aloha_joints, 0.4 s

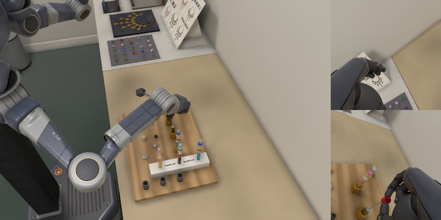R joints 44 69 -82 79 81 -57 -18, 574 -136 159, -1 5 -100, 67 74 3, 3, tips 18 34 106, 18 59 108, 7 44 65, -10 42 57, -22 41 52. L joints 47 76 -28 93 52 -115 13, 505 338 417, 0 0 -100, -100 0 0, 96, tips 15 12 123, 21 -106 124, 4 -106 125, -13 -107 122, -28 -104 102. Torso joints 627. Base. Camera 390 -814 974, 15 65 -74, 97 -23 -1
[0.827, 1.334, -0.485, 1.627, 0.902, -2.013, 0.226, 1.00, 0.015, 0.012, 0.123, 0.021, -0.106, 0.124, 0.004, -0.106, 0.125, -0.013, -0.107, 0.122, -0.028, -0.104, 0.102, 0.770, 1.201, -1.426, 1.385, 1.407, -0.993, -0.313, 0.03, 0.018, 0.034, 0.106, 0.018, 0.059, 0.108, 0.007, 0.044, 0.065, -0.010, 0.042, 0.057, -0.022, 0.041, 0.052, 0.627, 0.000, 0.000, 0.000]

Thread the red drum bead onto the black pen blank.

[0.827, 1.333, -0.485, 1.628, 0.901, -2.012, 0.226, 1.00, 0.015, 0.012, 0.123, 0.021, -0.106, 0.124, 0.004, -0.106, 0.125, -0.013, -0.107, 0.122, -0.028, -0.104, 0.102, 0.773, 1.169, -1.463, 1.363, 1.398, -0.947, -0.340, 0.00, 0.018, 0.036, 0.105, 0.019, 0.055, 0.106, 0.007, 0.044, 0.065, -0.010, 0.041, 0.058, -0.021, 0.041, 0.052, 0.628, 0.000, 0.000, 0.000]
